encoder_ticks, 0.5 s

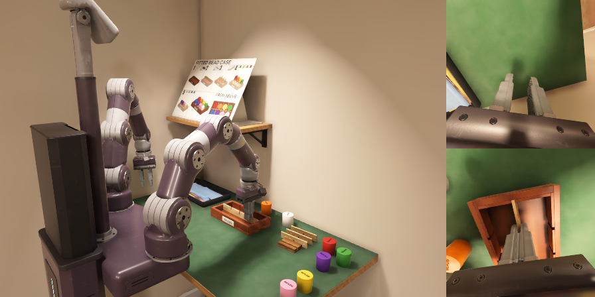R joints -17 29 29 75 0 47 -73, 493 -57 39, 0 0 -100, -100 0 0, 3. L joints 44 18 -4 131 4 35 12, 287 393 102, 3 -3 -100, -86 51 -4, 27. Torso joints 568. Base. Camera -346 -913 613, 62 75 -24, 77 -64 0
1856,2382,2379,2900,2048,2581,1216,3,2545,2253,2000,3544,2094,2442,2189,27,568,0,0,2048

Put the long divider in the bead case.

1854,2390,2382,2896,2047,2574,1217,0,2545,2254,2000,3543,2094,2442,2190,27,568,0,0,2048
